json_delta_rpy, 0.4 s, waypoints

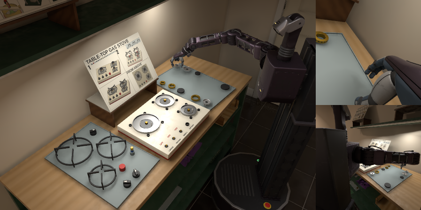R 579 -447 870, -1 1 -100, 98 -19 -1, 49, tips 12 8 104, 20 70 105, 6 70 105, -8 34 55, -18 33 50. Base. Camera 503 1212 1873, 10 -77 -64, -99 -13 0

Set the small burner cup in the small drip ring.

{"arm": {"position": {"x": 0.4, "y": -75.3, "z": -9.6}, "rotation": {"roll": -0.3, "pitch": -0.4, "yaw": -11.2}, "thumb": {"thumb_x": 0.1, "thumb_y": -0.2, "thumb_z": 0.0}, "index": {"index_x": -0.5, "index_y": -0.1, "index_z": 0.0}, "middle": {"middle_x": 0.0, "middle_y": 0.2, "middle_z": -0.1}, "ring": {"ring_x": 0.0, "ring_y": 0.1, "ring_z": -0.4}, "little": {"little_x": 0.2, "little_y": 0.2, "little_z": 0.2}}, "base": {"forward": 0.0, "left": -0.2, "turn_left": 0.0}}
